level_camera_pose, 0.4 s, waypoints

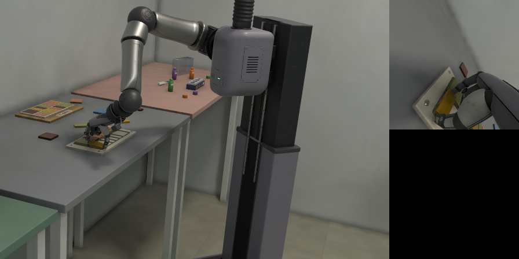R -262 578 1599, -6 97 22, -95 -12 29, 29, tips 12 10 104, 12 66 105, 5 38 53, -8 36 47. Base. Camera 605, 3 30 95, 100 -9 0
R434644650494597522405488529029t500500500i500500500m500500500r500500500 B500500500

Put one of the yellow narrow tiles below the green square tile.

R435645650496598521405490529034t500496500i500504500r500499501
